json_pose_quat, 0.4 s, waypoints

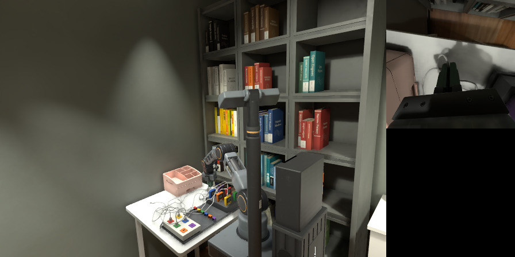R 587 -255 48, 5 -16 -99, -95 -30 0, 3. Base. Camera -495 832 762, 74 -65 -18, -67 -74 -6
{"arm": {"position": [0.587, -0.255, 0.048], "rotation": [0.050, 0.804, -0.588, 0.070], "gripper": 0.003}, "base": [0.000, 0.000, 0.000]}

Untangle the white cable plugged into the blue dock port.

{"arm": {"position": [0.591, -0.245, 0.058], "rotation": [0.045, 0.825, -0.560, 0.066], "gripper": 0.001}}
